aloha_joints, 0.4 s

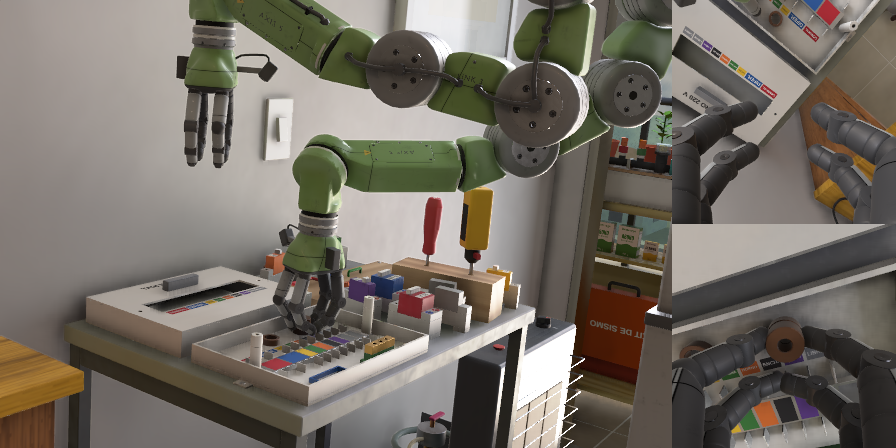R joints -45 17 30 40 147 104 -62, 435 160 863, 2 1 -100, -26 -97 -2, 18, tips 19 -16 145, 18 18 145, -18 3 138, -18 -6 142. L joints 14 0 87 30 110 160 42, 524 309 1128, 0 0 -100, -60 80 0, 39, tips 18 27 146, 18 -28 147, -18 -28 147, -18 28 147. Torso joints 828. Base. Camera -369 1241 1313, 57 -80 -21, -80 -59 8
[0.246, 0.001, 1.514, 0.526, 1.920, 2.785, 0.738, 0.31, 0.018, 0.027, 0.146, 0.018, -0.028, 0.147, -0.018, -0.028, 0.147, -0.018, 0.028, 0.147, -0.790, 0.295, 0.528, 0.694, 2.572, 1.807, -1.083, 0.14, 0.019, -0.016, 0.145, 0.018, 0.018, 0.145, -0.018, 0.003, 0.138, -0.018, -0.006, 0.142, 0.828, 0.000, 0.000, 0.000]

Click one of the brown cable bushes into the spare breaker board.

[0.248, 0.016, 1.504, 0.518, 1.921, 2.784, 0.738, 0.30, 0.018, 0.026, 0.146, 0.018, -0.027, 0.146, -0.018, -0.027, 0.146, -0.018, 0.027, 0.146, -0.790, 0.321, 0.473, 0.666, 2.599, 1.747, -1.056, 0.03, 0.019, 0.010, 0.133, 0.019, -0.020, 0.126, -0.018, -0.016, 0.130, -0.018, 0.016, 0.129, 0.827, 0.000, 0.000, 0.000]
